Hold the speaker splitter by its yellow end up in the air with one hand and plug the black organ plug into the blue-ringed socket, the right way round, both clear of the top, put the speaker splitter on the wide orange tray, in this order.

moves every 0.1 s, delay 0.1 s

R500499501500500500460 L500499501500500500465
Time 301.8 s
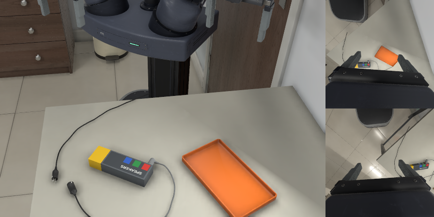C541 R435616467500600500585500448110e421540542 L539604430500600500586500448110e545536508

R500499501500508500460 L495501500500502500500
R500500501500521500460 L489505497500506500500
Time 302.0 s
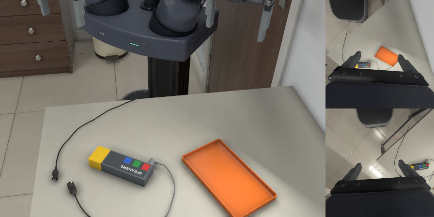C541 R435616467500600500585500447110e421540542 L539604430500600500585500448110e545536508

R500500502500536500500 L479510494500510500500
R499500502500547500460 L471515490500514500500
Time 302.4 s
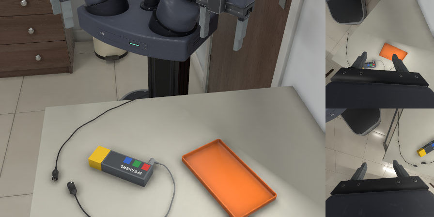C541 R435616467500600500544500410070e424539543 L529609426500600500576500435075e544537503

R500499501500555500471 L455524484499519500500
R500499501500554500500 L455525484500519500500
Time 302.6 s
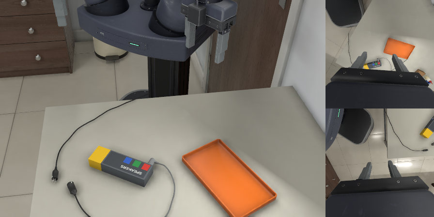C541 R435616467500600500505500400041e427539543 L520615422500600500566500425075e542538498

R500499501499551501500 L454526484500519500500
R500499501499544501500 L456526484499518501500
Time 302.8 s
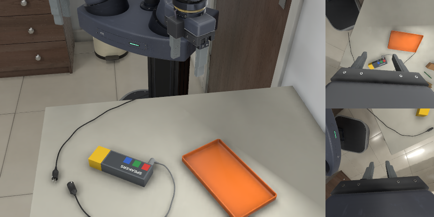C541 R435616467500600500466500406033e430538543 L510620419501600501555500416075e538540491

R500503497498531499500 L455526484499518501500
R499508487495517498500 L456527484500518500500
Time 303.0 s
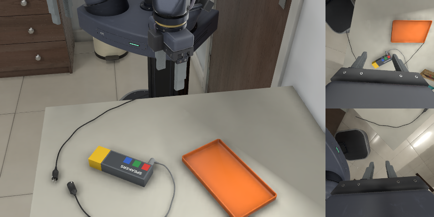C541 R435616467500600500440499420033e432538543 L501626415500600500543500410075e534543484

R499516475491510498500 L456528484500519500500
R499521465487510498500 L458529484499519500500
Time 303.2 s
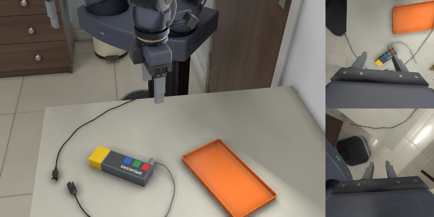C541 R435618463501600495432497427033e433539542 L491632411500600501530501405075e530547477

R500526458485511497500 L459529485499519501500
R499528454485511496500 L461529486499519501500
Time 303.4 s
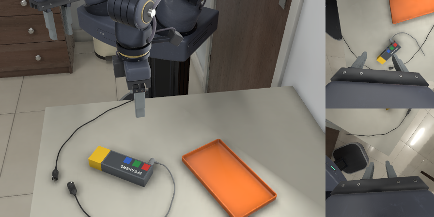C541 R435623455502599485426491433033e434540539 L483639407500600500516500401075e524552471

R499528453485511496500 L466528487499518500500
R499529452484511495500 L468528489499519500500
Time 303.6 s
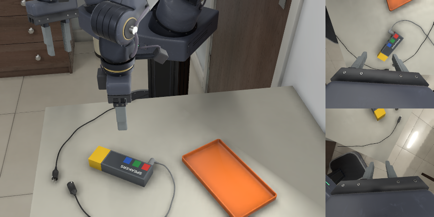C541 R434629444503597475421487440033e435543534 L475645404500600500503500400075e519557465

R499530452484510494500 L472528491500519500500
R500530452485510493500 L477528492500519500500
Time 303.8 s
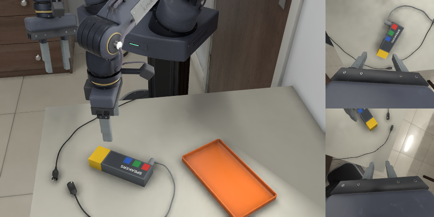C541 R434636434504593464416484449033e435547528 L468651402500600500488500401075e514563461

R500530453485510493500 L483525494499518501500
R500530454484510493500 L489521497499517501500
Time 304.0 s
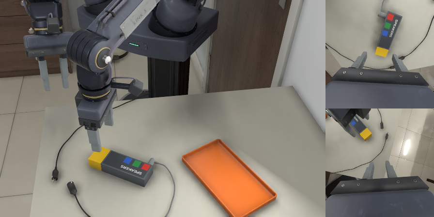C541 R434642424506589455411484457033e435552522 L464657400500600501475501403075e510568457

R500529456484510492500 L494515499499513500500
R500528459485510491500 L497511500500509500500
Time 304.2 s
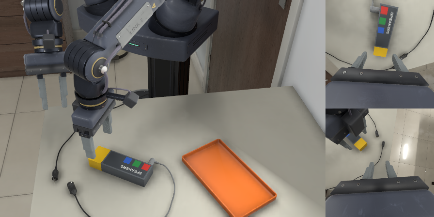C541 R435649414507583445408484465033e434559516 L462662399500600500463500407075e509572455

R500526463485509490500 L499506501500505500500
R501525465485508490500
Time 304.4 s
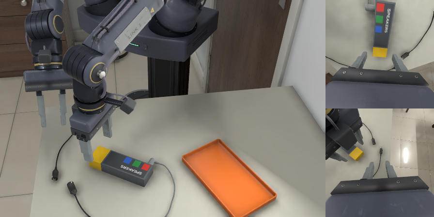C541 R434655405508577436404488474033e433566510 L461664399500600500458500409075e508574454

R500522471485507491500
R501518479487506492500
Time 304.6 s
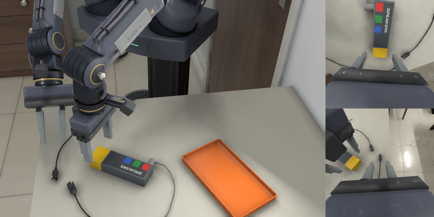C541 R435660398509569428402492480033e429573506 L461664399500600500458500409075e508574454

R500512486490505493500
R500508491492504494500
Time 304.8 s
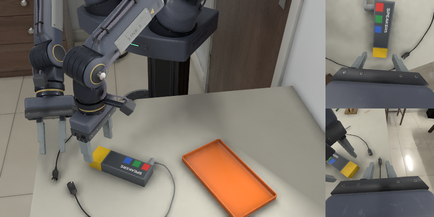C541 R435664394509563423401496485033e425580503 L461664399500600500458500409075e508574454

R500503496495502496500
hold
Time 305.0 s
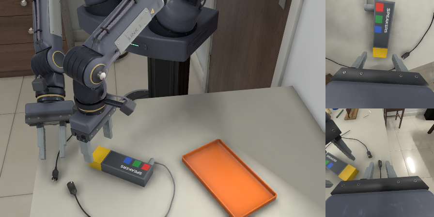C541 R435666392510558419401499488033e421584502 L461664399500600500458500409075e508574454

hold
R500499501
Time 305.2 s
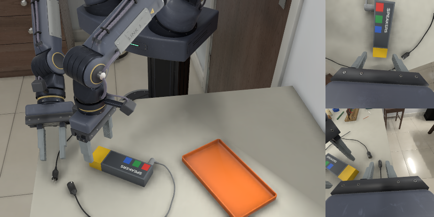C541 R435666392510558419401500488033e419585502 L461664399500600500458500409075e508574454

hold
L499499501
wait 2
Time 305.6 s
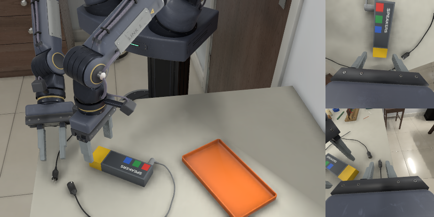C541 R435666392510558419401500488033e419585502 L461664399500600500458500409075e508574454

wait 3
R500498503 L500498502
hold
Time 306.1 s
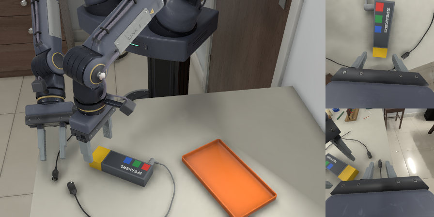C541 R435666392510558419401500487033e419585502 L461664399500600500458500409075e508574454

R499498502 L500498502
hold
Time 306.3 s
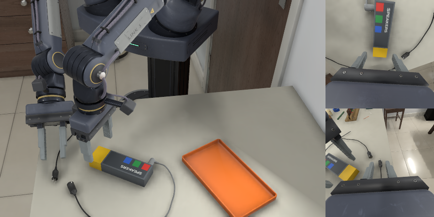C541 R435666392510558419401500487033e419584502 L461664399500600500458500409075e508574454

hold
R501501496 L500505501
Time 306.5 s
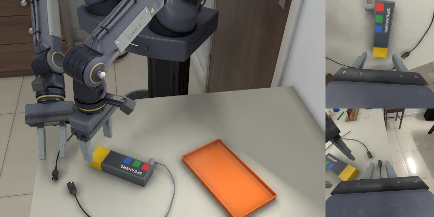C541 R435666392510558419401500488033e419584502 L461664399500600500458500409075e508574454

R501505492 L500510501
R501509490 L501515501
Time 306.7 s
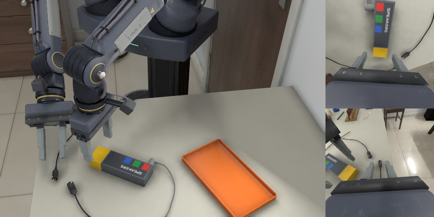C541 R435666392510558419401500488033e419585502 L461664399500600500458500409075e508574454

R500512490 L500517501
R501512493 L500517501
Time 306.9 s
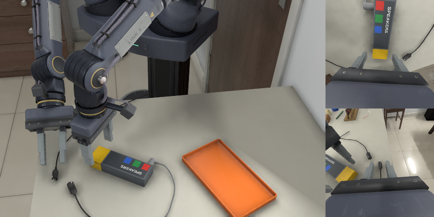C541 R435668389510558419401500487033e421588500 L462668399500600500458500409075e508575453

R500511496 L500513501
R499508499 L500509501
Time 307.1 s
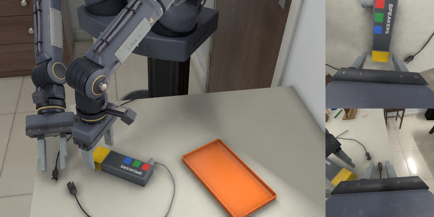C541 R436671387510558419401500487033e422592499 L462672399500600500458500409075e507577452

R500506501 L500505501
R500502501 L500502501
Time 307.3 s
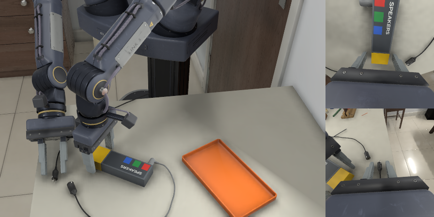C541 R435673387510558419401500487033e422594498 L462674399500600500458500409075e507579452

hold
hold
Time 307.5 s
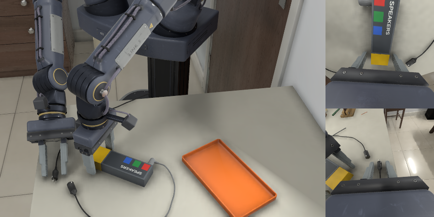C541 R436674387510558419401500487033e422595498 L462675399500600500458500409075e507579452

R500499502500500500466 L500498501500500500460
L500498501500500500460
L499499501500500500460
hold
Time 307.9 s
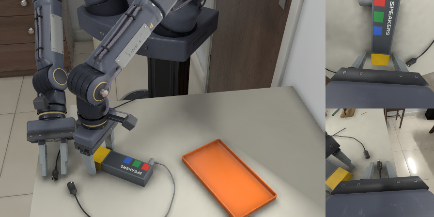C541 R436674387510558419401500487033e422595498 L462675399500600500458500409075e507579452

hold
L500499501499500500460
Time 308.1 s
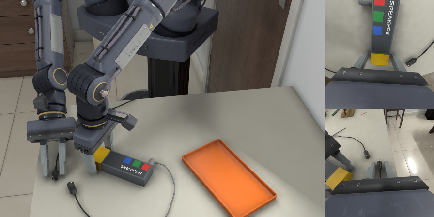C541 R436674387510558419401500487019e422595498 L461675399500600500458500409061e507579452

L500499501499500500460
L500499501500500500490
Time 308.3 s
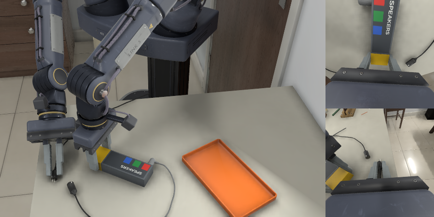C541 R436674387510558419401500487012e422595498 L461675399500600500458500409047e507579452

L500499501500500500490
R500499501 L500499501500500500490
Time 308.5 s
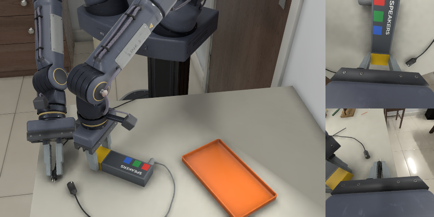C541 R436674387510558419401500487012e422595498 L461675399500600500458500409047e507579452

hold
hold
hold
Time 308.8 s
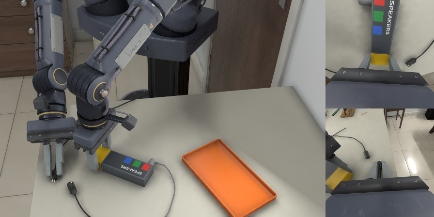C541 R436674387510558419401500487012e422595498 L462675399500600500458500409047e507579452

hold
R500494507 L500491502
R501488514 L500481501
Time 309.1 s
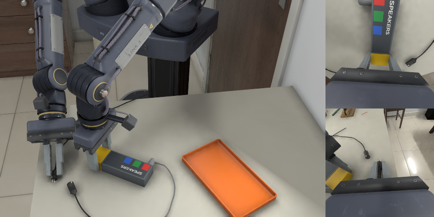C541 R436674387510558419401500487012e422595498 L462675399500600500458500409047e507579452

R504481522499501497500 L499470501499497502500
R508479528498503494500 L499465500498494504500
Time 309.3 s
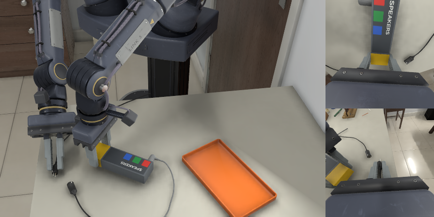C541 R436671390510558419401500488012e421591499 L462670399499600500458500409047e508577452

R515479531498504492500e488473513 L499461499497492507500
R522480532498505491500e494475512 L499461498497490508500
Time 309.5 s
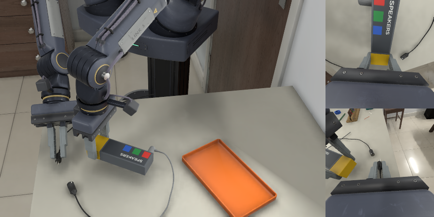C541 R438666396511556418401505490012e416585502 L461662399495600498463497407047e510573454

R527483530498505491500e498480510 L500470497497490508500
R529485529498505491500e499484508 L499479498498491507500
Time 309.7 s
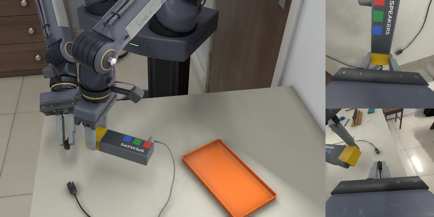C541 R443662403511554416401512494012e415579505 L461655398489599496471493405047e513568457

R533487527498505491500e502488506 L499487498499494506500
R535488525498505490500e506491503 L499491499499496504500
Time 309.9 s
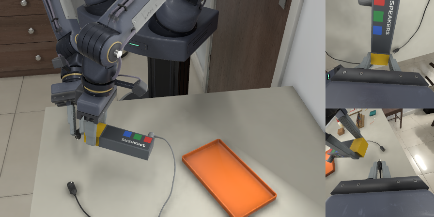C541 R450660409512552415402518497012e415575507 L461651397485599493477490403047e516566458

R536490522497504490500e506497500 L500496500
R539490519497504489500e502504497
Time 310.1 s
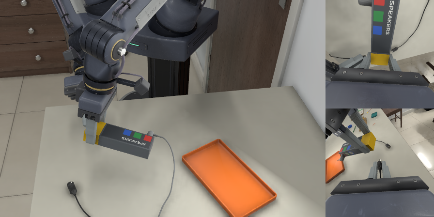C541 R457658414512550414403525501012e416573508 L461650397482598493480489403047e517565459

R540492514498505489500e504510494
R539492508498506488500
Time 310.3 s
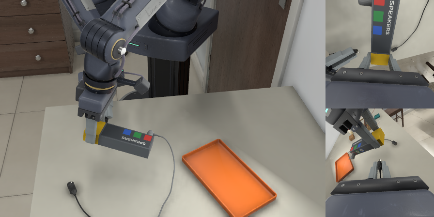C541 R465656417514547413406533503012e417573508 L461650397482598493480489403047e517565459

R537492499497506487500e505521488
R529492488496505486500e501526487
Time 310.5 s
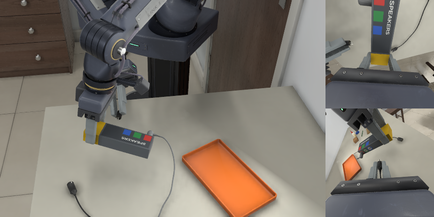C541 R474654418514544411409541507012e419575506 L461650397482598493480489403047e517565459

R516494479497504488500e501524489 L499499502500499500500
R508494476498503490500e498523491
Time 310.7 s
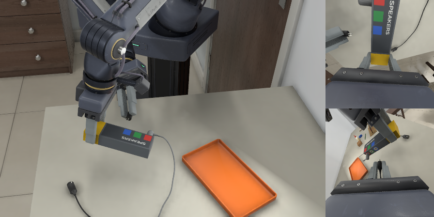C541 R480653415515541410414550509012e419581504 L461650397482598493480489403047e517565459

R501495480499502494500e495519494
R498497486e496514496 L500498501
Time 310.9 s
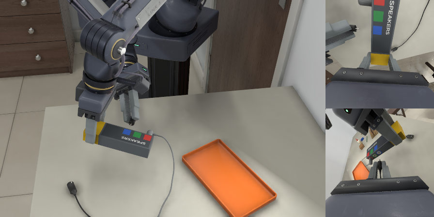C541 R481652409515539409418556510012e419585502 L461650397482598493480489403047e517565459

R499498493499500499500
hold
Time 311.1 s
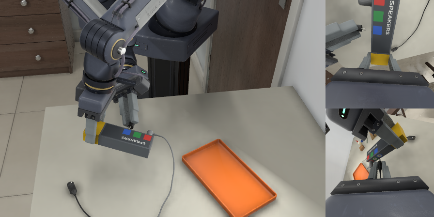C541 R480652407515539409418556511012e418588501 L461650397482598493480489403047e517565459

hold
hold
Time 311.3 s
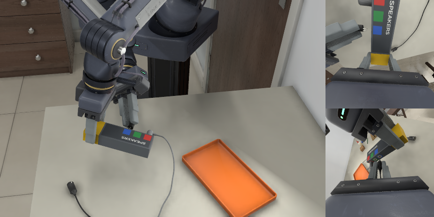C541 R480652406515538409418557510012e418589501 L461650397482598493480489403047e517565459

hold
hold
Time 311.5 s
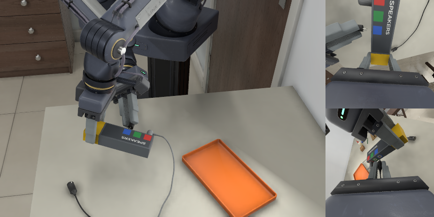C541 R480652406515538409418557510012e418589501 L461650397482598493480489403047e517565459

hold
hold
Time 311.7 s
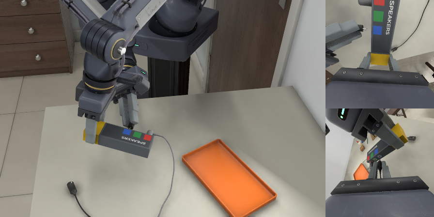C541 R480652406515538409418557510012e418589501 L461650397482598493480489403047e517565459

hold
hold
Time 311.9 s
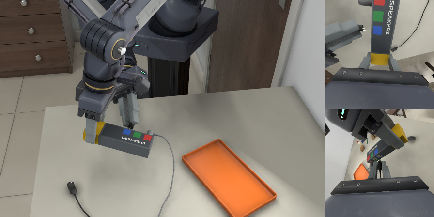C541 R480652406515538409418557510012e418589501 L461650397482598493480489403047e517565459

hold
hold
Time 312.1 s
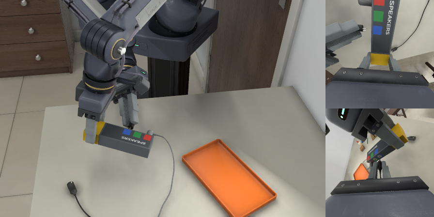C541 R480652406515538409418557510012e418589501 L461650397482598493480489403047e517565459

hold
hold
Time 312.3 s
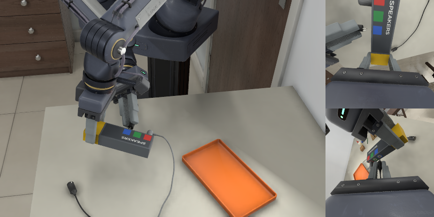C541 R480652406515538409418557510012e418589501 L461650397482598493480489403047e517565459

hold
R498499498
R497499496499500498500
R498499496
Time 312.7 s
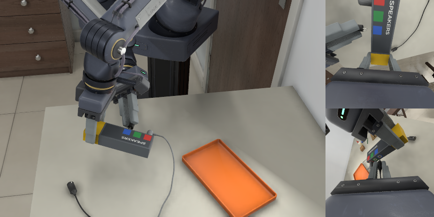C541 R480652406515538409418557510012e418589501 L461650397482598493480489403047e517565459

R499499498
R500498499
